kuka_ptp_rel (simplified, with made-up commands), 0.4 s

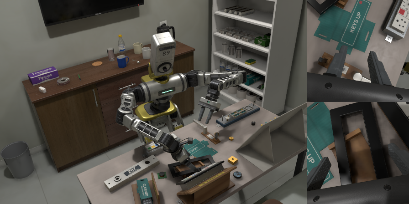R joints 103 27 -111 58 138 -64 119, 600 -106 48, 10 57 -82, 98 -17 0, 106. L joints 99 51 -79 117 -78 66 2, 420 76 129, 24 -55 -80, -92 -40 0, 39. Torso joints 238. Base. Camera 1563 -636 1084, -80 30 -52, 39 91 -9

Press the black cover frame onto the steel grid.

R: PTP_REL {A1 -1.84, A2 -0.04, A3 -0.12, A4 0.43, A5 -1.25, A6 1.95, A7 -0.49}
